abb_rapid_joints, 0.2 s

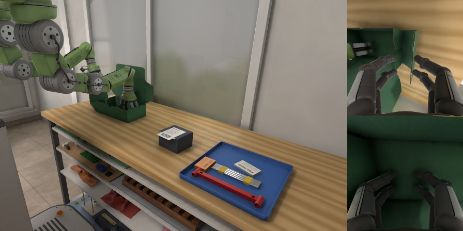R joints -16 17 45 34 40 -118 -40, 585 -51 18, 1 1 -100, -10 99 1, 41, tips 18 -28 147, 18 29 147, -18 28 147, -18 -28 147. L joints 15 11 61 41 91 -157 -25, 567 232 148, 1 -36 -93, -4 93 -36, 39, tips 19 26 147, 18 -29 147, -18 -27 147, -18 26 147. Torso joints 713. Base. Camera -262 -1056 508, 74 57 -36, 62 -78 3
T_ROB_R: MoveAbsJ [-16.0,16.9,45.3,34.1,39.9,-117.6,-40.1], vmax, fine, tool0;
T_ROB_R: g_MoveTo 40.6;
T_ROB_R: Set_thumb [18.3,-27.7,146.5];
T_ROB_R: Set_index [18.4,28.9,146.6];
T_ROB_R: Set_middle [-18.4,28.0,146.8];
T_ROB_R: Set_ring [-18.4,-28.5,146.6];
T_ROB_L: MoveAbsJ [14.5,11.1,60.7,41.4,90.7,-156.5,-24.9], vmax, fine, tool0;
T_ROB_L: g_MoveTo 38.9;
T_ROB_L: Set_thumb [18.6,26.3,146.9];
T_ROB_L: Set_index [18.4,-28.5,146.9];
T_ROB_L: Set_middle [-18.4,-26.8,146.8];
T_ROB_L: Set_ring [-18.4,25.5,146.6];
Set_torso [713.0];
Set_base [0.0,0.0,0.0];

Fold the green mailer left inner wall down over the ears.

T_ROB_R: MoveAbsJ [-16.0,17.2,44.2,33.9,39.7,-116.6,-40.8], vmax, fine, tool0;
T_ROB_R: g_MoveTo 39.0;
T_ROB_R: Set_thumb [18.3,-27.8,146.6];
T_ROB_R: Set_index [18.4,27.5,147.0];
T_ROB_R: Set_middle [-18.4,28.0,145.9];
T_ROB_R: Set_ring [-18.4,-22.5,146.6];
T_ROB_L: MoveAbsJ [19.8,14.7,60.5,35.5,96.0,-157.6,-27.8], vmax, fine, tool0;
T_ROB_L: g_MoveTo 55.6;
T_ROB_L: Set_thumb [18.6,35.7,146.8];
T_ROB_L: Set_index [18.4,-35.5,146.9];
T_ROB_L: Set_middle [-18.4,-35.8,147.1];
T_ROB_L: Set_ring [-18.4,35.7,147.3];
